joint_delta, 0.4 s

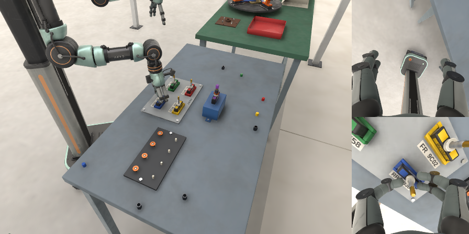R joints -2 12 92 8 -86 78, 422 -325 856, 8 -7 -99, 22 -97 9, 24, tips 0 -21 129, 12 20 131, -12 20 131. L joints 19 4 93 4 -111 109, 509 258 994, 0 0 -100, 31 -95 0, 126, tips 0 75 145, 12 -74 147, -12 -74 147. Torso joints 885. Base. Camera 330 -1106 1512, 15 70 -70, 98 -21 0

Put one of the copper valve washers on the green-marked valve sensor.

R500515547520449508500t500500500i500500500m500500500 B500500500
